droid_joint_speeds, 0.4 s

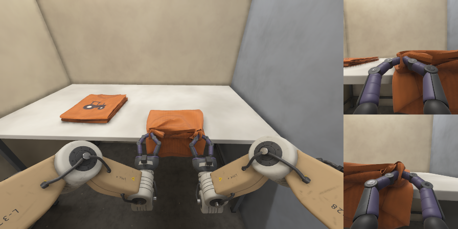R joints 88 -5 -146 82 -36 -115 -89, 566 -126 837, 92 2 40, 1 -100 1, 0, tips 0 -10 144, 0 6 143. L joints 85 -8 -141 75 -42 -113 -88, 572 99 839, 91 1 41, 1 -100 0, 0, tips 0 11 143, 0 -5 142. Torso joints 328. Base. Head 0 31. Camera 135 0 1218, 85 0 -53, 0 -100 0

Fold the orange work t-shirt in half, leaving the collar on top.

[-0.06, 0.02, 0.01, 0.05, 0.00, -0.04, -0.01, 1.00, 0.000, 0.000, 0.000, 0.000, 0.000, 0.000, -0.06, 0.02, 0.02, 0.05, 0.00, -0.03, -0.01, 1.00, 0.000, 0.000, 0.000, 0.000, 0.000, 0.000, 0.000, 0.000, 0.000, 0.000, 0.00, 0.00]
